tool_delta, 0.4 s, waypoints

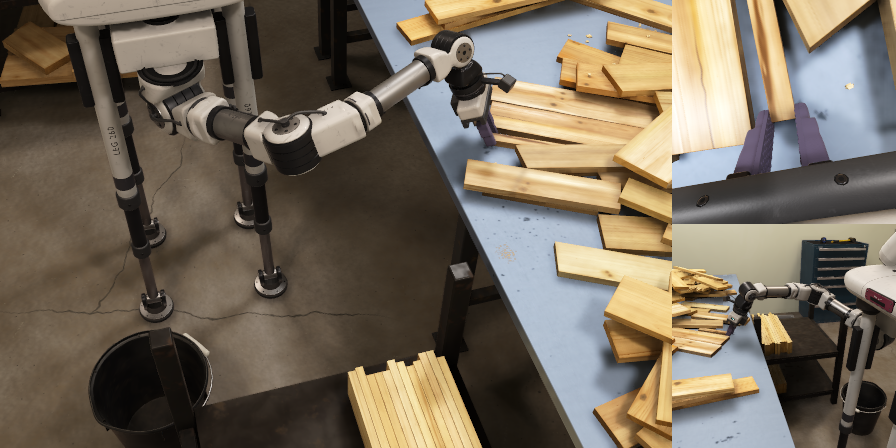R 312 1175 1277, 43 90 -11, -24 0 -97, 21. Camera 1973, 0 75 66, 100 1 0

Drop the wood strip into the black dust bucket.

R434500460500499500479
